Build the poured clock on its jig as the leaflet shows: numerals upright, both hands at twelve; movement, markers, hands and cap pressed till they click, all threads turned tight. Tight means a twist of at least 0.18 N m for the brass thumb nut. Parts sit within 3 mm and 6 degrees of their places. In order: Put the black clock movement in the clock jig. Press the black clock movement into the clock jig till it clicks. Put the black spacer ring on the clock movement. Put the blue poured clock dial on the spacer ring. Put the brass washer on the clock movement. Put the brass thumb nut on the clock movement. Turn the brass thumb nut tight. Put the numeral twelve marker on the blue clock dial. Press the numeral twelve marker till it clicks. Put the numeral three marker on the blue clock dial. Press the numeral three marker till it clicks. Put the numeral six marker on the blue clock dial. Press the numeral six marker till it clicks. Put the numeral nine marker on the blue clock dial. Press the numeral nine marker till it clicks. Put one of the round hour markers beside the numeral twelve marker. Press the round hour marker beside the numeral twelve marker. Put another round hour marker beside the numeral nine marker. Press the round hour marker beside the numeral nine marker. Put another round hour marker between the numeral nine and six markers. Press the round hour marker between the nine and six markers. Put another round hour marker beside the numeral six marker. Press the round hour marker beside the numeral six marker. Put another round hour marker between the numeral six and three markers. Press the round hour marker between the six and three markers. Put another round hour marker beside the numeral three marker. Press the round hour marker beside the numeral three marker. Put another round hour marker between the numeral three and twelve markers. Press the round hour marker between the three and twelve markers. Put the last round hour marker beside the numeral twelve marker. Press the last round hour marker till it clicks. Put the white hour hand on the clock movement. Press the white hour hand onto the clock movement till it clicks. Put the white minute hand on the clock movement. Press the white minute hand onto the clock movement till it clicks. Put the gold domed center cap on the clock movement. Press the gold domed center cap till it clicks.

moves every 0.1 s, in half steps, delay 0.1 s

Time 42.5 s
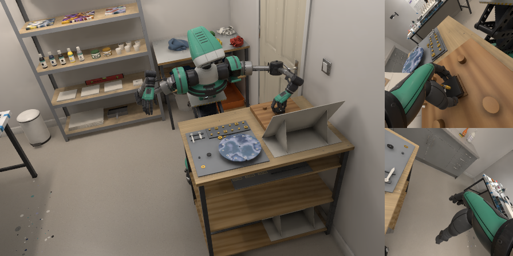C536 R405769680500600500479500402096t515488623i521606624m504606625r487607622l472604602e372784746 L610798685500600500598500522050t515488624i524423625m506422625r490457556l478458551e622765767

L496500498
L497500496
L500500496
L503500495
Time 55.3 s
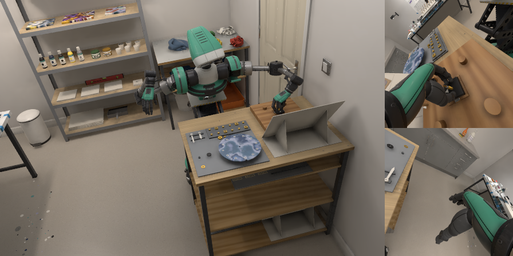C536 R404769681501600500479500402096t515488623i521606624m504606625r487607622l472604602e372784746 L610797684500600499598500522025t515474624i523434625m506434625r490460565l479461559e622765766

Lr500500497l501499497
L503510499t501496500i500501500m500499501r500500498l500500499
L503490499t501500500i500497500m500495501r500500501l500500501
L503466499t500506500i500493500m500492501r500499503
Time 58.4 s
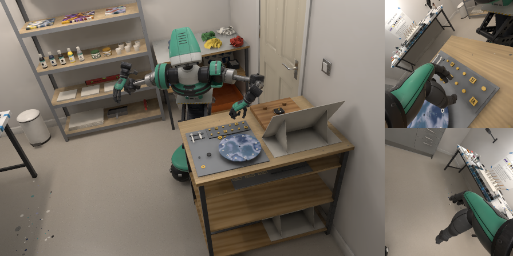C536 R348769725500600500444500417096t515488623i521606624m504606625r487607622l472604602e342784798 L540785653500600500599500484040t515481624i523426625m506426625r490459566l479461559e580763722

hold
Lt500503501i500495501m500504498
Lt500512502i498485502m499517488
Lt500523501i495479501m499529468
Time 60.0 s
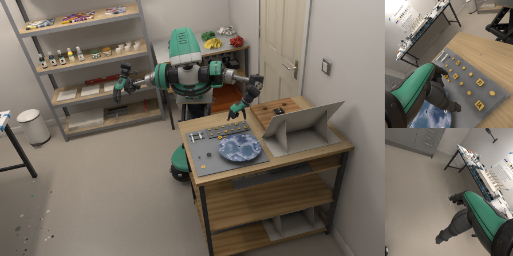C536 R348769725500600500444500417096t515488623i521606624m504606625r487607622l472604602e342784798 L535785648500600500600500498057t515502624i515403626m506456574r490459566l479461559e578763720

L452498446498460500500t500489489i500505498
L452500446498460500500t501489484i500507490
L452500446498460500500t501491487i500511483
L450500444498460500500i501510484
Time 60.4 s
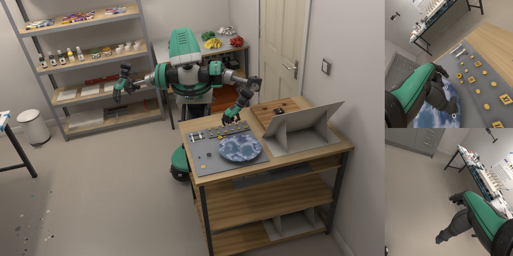C536 R348769725500600500444500417096t515488623i521606624m504606625r487607622l472604602e341784798 L525784637500600501596500526035t516487611i515416620m506456574r490459566l479461559e574763715

L450500446498460500500t500496497i501508491
L450500446498460500500t500496500i500503498e474488472
L450498446498460500500t500498500
L450498446498460500500t500497500i500503499m500500499r500500499
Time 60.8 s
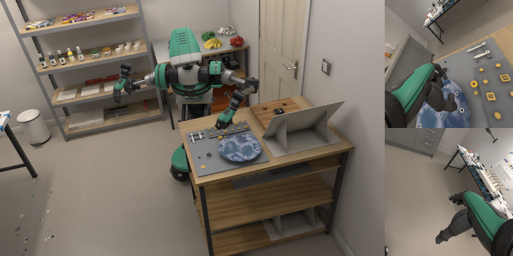C536 R347769725500600500444500417096t515488623i521606624m504606625r487607622l472604602e341784798 L514785626500600501585500552025t516481606i516425608m506456574r490459566l479461559e569762709

L450500446498460500500t500499500i500502500m499500500r500501500
L450500446498460500500t500499499i500503499m500500499r500500499
L452500446498460500500t500501500i500499500m500500501r499500500
L452502448498460498500i500499500
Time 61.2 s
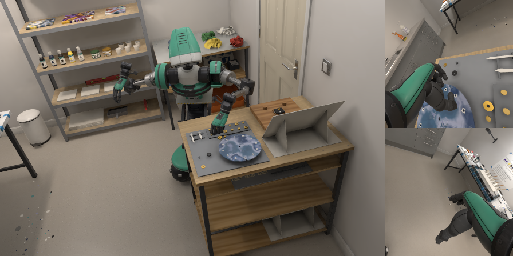C536 R347769725500600500444500417096t515488623i521606624m504606625r487607622l472604602e341784798 L503785615500600501567500574022t516479606i517428607m506456574r490460566l479461559e561760703

L454504450498460498500
L457510455498460500500
L463520459498462500500
L469532463498464500500
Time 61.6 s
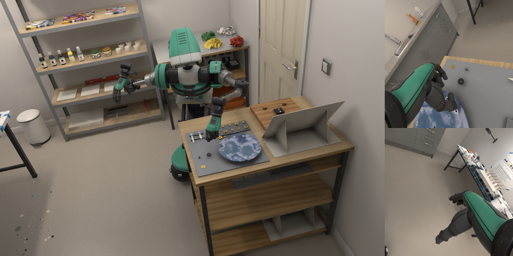C536 R347769725500600500444500417096t515488623i521606624m504606625r487607622l472604602e341784798 L494786605500600501544500590023t516480606i517427607m506456575r490460566l478461559e550759696

L472556468498476500500e465508485
L478578472
L487574483
L496558494
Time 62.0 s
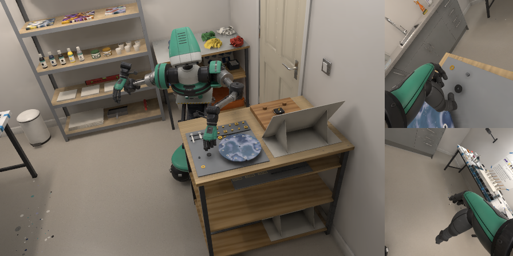C536 R347769725500600500444500417096t515488623i521606624m504606625r487607622l472604602e342784798 L488799599500600500531500595023t516480606i517427607m506456575r490460566l478461559e542760693

L500530500
L500512502
hold
hold
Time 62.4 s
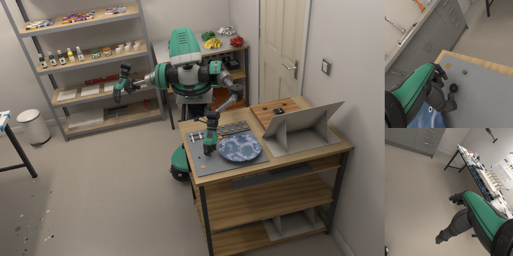C536 R347769725500600500444500417096t515488623i521606624m504606625r487607622l472604602e342784798 L488805599500600500531500595023t516480606i517427607m506456575r490460566l478461559e542764693

hold
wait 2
L500512500
L500524502
L502532502
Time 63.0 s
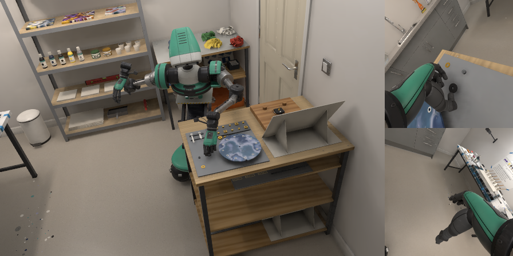C536 R347769725500600500444500417096t515488623i521606624m504606625r487607622l472604602e342784798 L488806599500600500531500595023t516480606i517427607m506456575r490460566l478461559e542765693

L502528500
L500518500
L500506500
hold
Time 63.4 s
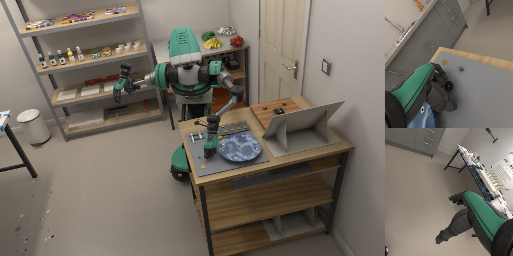C536 R347769725500600500444500417096t515488623i521606624m504606625r487607622l472604602e342784798 L488811599500600500531500595023t516480606i517427607m506456575r490460566l478461559e542767693

Lt501497500i500503500
Lt501495500i501505500
hold
Lt500497500i500505500
Lt500498500i500505500
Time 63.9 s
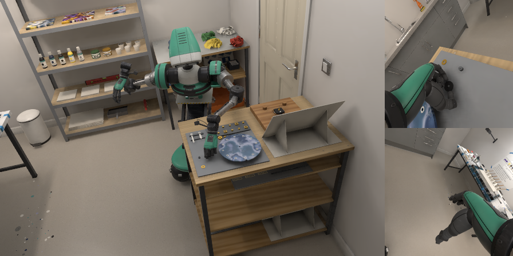C536 R347769725500600500444500417096t515488623i521606624m504606625r487607622l472604602e342784798 L488811599500600500531500595017t517476606i517431607m506456575r490460566l478461559e542767693

Lt500498500i500505500
Lt501498500i501505500
Lt501497500i501505500
Lt500500499i500501499m500500499
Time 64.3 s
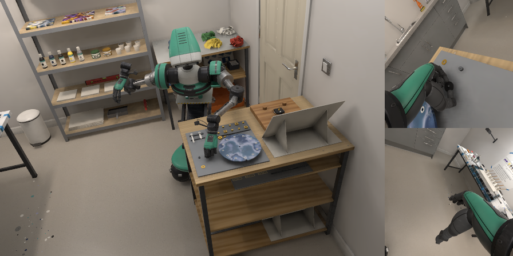C536 R347769725500600500444500417096t515488623i521606624m504606625r487607622l472604602e342784798 L488811599500600500531500595012t517474607i518436608m506457575r490460566l478461559e542767693

Lt500497498i500503498m500500497r500500498l501500498
Lt500495498i501504497r500500497
Lm500500497l501500497
Lt500495498i501507498m500500497r500500497
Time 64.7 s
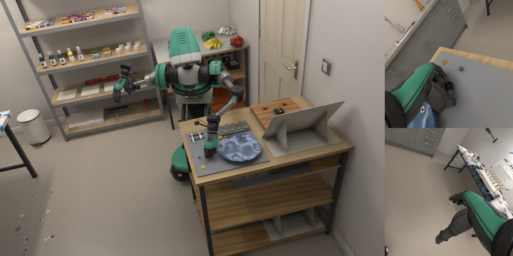C536 R347769725500600500444500417096t515488623i521606624m504606625r487607622l472604602e342784798 L488811599500600500531500595011t517473606i518436608m506456572r490460564l479461558e542767693

Lm500500497r500500497l501500498
Lm500500497l500500498
L500500500m500500497r500499497l500500498
L500494500
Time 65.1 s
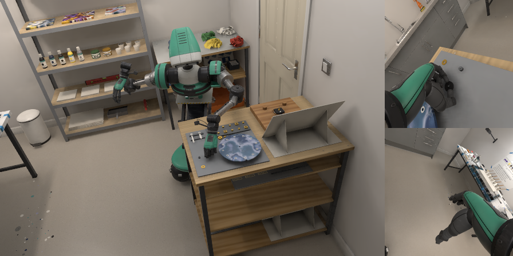C536 R347769725500600500444500417096t515488623i521606624m504606625r487607622l472604602e342784798 L488811599500600500531500595011t517472607i518436608m506456568r490460561l479460555e542767693

L500484500m500500497r500499497l500499498
L500464500
L500446502m500499497r500499498l500499498
L500422504e496462496
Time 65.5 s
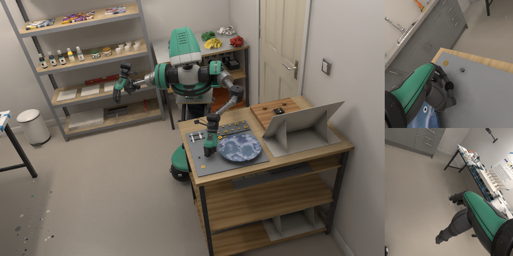C536 R347769725500600500444500417096t515488623i521606624m504606625r487607622l472604602e342784798 L488808599500600500531500595011t517472607i518436608m506456565r490459558l478460553e542766693

L504404506e500454500
L524402526500504498500r500499499l500499499
L544418550500508500500
L563448569500514500500
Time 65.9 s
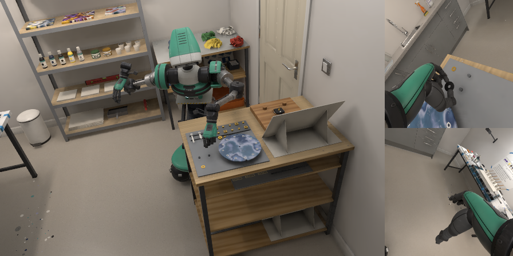C536 R347769725500600500444500417096t515488623i521606624m504606625r487607622l472604602e341784798 L490790601500600500532500595011t517472607i518436608m506455563r490458556l478459551e544758694

L574474582502516500500
L580492586502516500500
L579500588502516500500e591508573
L577502588502518500500e582506579
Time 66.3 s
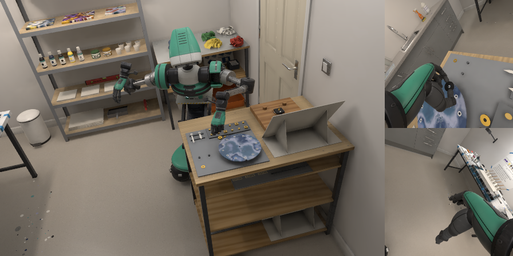C536 R348769725500600500444500417096t515488623i521606624m504606625r487607622l472604602e341784798 L507782619500600499543501590011t517472607i518436608m506455563r490458556l478458551e568759708

L577500588504518500500e572506582
L579502588504516500500
L579502588502516500500
L577502588502516500500
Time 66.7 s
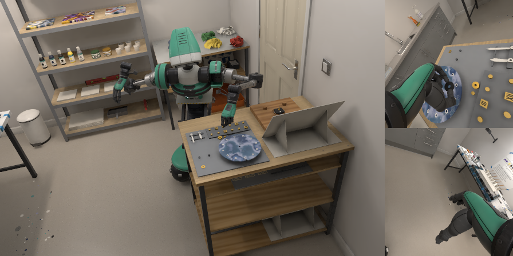C536 R347769725500600500444500417096t515488623i521606624m504606625r487607622l472604602e341784798 L521782634500600499552501586011t517472607i518436608m506455563r490458556l478458551e579760722

L576500586502516500500
L565500573502514500500
L552500558502510500500
L530502532502506500500
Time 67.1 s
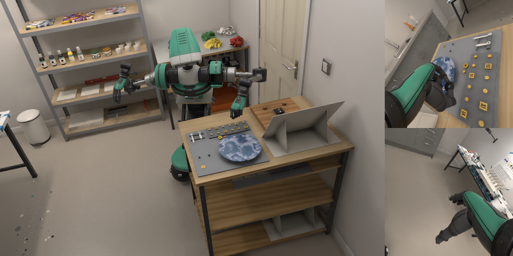C536 R348769725500600500444500417096t515488623i521606624m504606625r487607622l472604602e341784798 L537782651501600499560501580011t518472607i518436609m506455563r490458556l478458551e589760741

hold
L500502500
L500500500502500500500
hold
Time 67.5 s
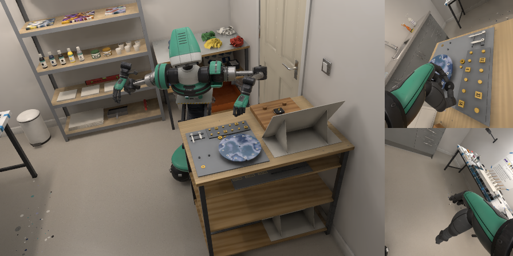C536 R347769725500600500444500417096t515488623i521606624m504606625r487607622l472604602e341784798 L541783655500600499563500578011t518472607i518436609m506455563r490458556l478458551e590760746

B501505509
B503514525
B505524542
B506531555
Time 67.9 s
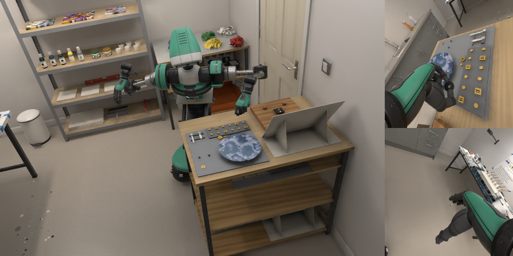C536 R351769721501600500447500415096t515488623i521606624m504606625r487607622l472604602e344784793 L546782657501600500560500580011t518472607i518436609m506455563r490458556l478458551e594760749

B506536564
B506538568
B506537566
B506533559
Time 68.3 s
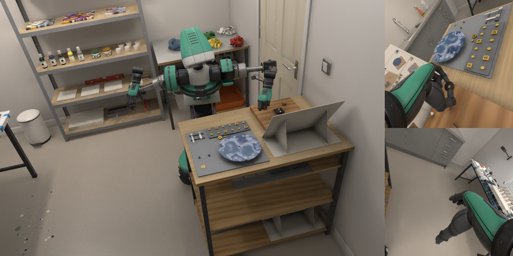C536 R380769697500600500462500407096t515488623i521606624m504606625r487607622l472604602e359784767 L583783668500600500545500589011t518472607i518436609m506455563r490458556l478458551e613760767

B505526547
B503517531
B501508514
hold
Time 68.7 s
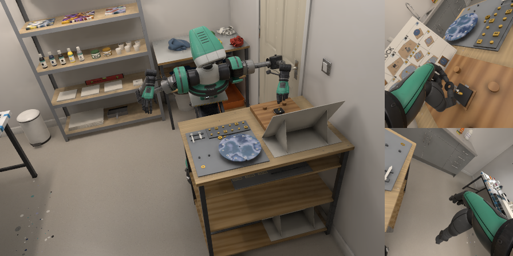C536 R405769683500600500476500403096t515488623i521606624m504606625r487607622l472604602e374784749 L611783682500600500532500595011t518472607i518436609m506455563r490458556l478458551e625760784

hold
hold
hold
hold
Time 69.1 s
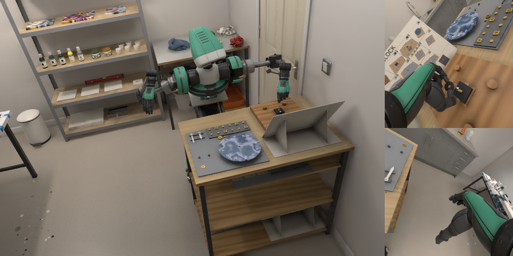C536 R405769682500600500476500403096t515488623i521606624m504606625r487607622l472604602e375784748 L611783683501600500532500595011t518472607i518436609m506455563r490458556l478458551e626760785

Lt499496498i501507496r500499500
hold
hold
hold
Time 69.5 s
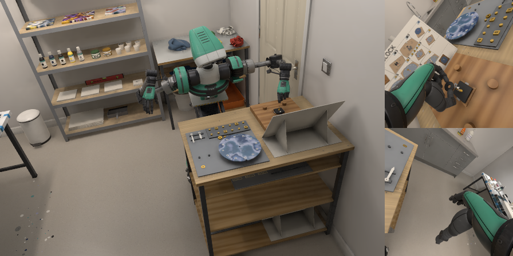C536 R405769682500600500476500403096t515488623i521606624m504606625r487607622l472604602e375784748 L611783683501600500532500595011t517472607i518436608m506455563r490457556l478458551e626760785

L502502501
L501516503
L501530503
L501532503
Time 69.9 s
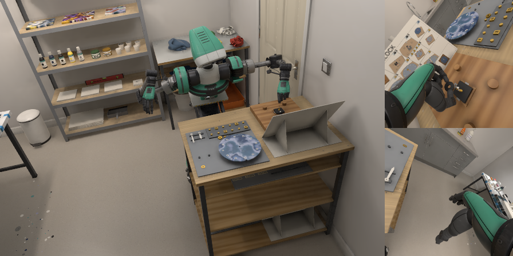C536 R405769682500600500476500403096t515488623i521606624m504606625r487607622l472604602e375784749 L611784683500600500532500595011t517472607i518436608m506455563r490457556l478458551e626760786

L499524502
L499516502
hold
hold
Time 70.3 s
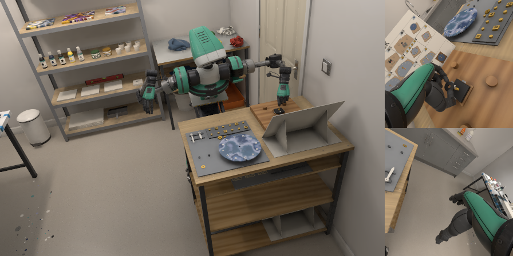C536 R405769682500600500476500403096t515488623i521606624m504606625r487607622l472604602e375784748 L611789684500600500532500595011t517472607i518436608m506455563r490457556l478458551e625760787

hold
hold
L500500500
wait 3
L499502502
L497506501
L496508500
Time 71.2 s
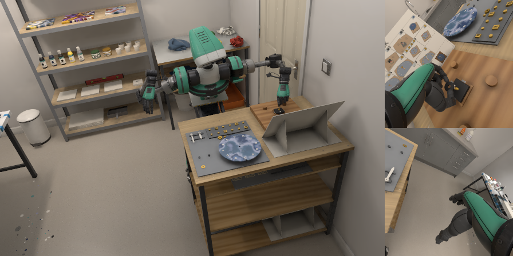C536 R405769682500600500476500403096t515488623i521606624m504606625r487607622l472604602e375784748 L611790684500600500532500595011t517472607i518436608m506455563r490457556l478458551e625760788

L497508501
L499510502
L500512500
L500510500
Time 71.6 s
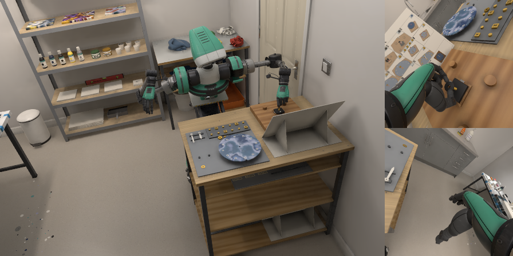C536 R405769682500600500476500403096t515488623i521606624m504606625r487607622l472604602e375784748 L610792684500600500532500595011t517472607i518436608m506455563r490457556l478458551e625760788

L500510500
L500510500
L500510500
L500510500
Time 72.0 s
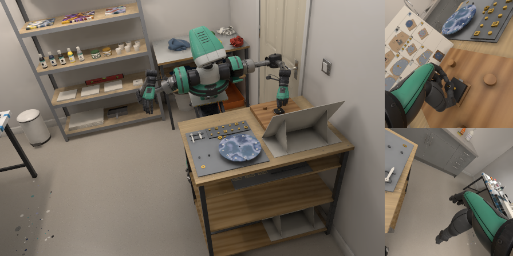C536 R405769682500600500476500403096t515488623i521606624m504606625r487607622l472604602e375784748 L610794684500600500532500595011t517472607i518436608m506455563r490457556l478458551e625761789

L500510500
L500508500
L500506500
L499508502
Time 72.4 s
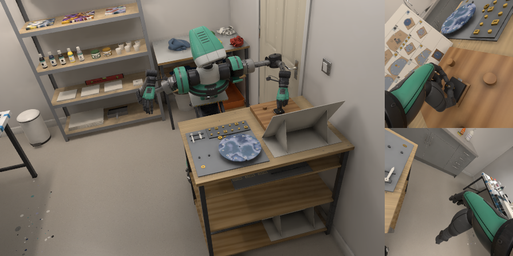C536 R405769682500600500476500403096t515488623i521606624m504606625r487607622l472604602e375784748 L610796684500600500532500595011t517472607i518436608m506455563r490457556l478458551e625761789

L499508502
L500508500501500503500
L500508500502500505500
L500508500502500510500
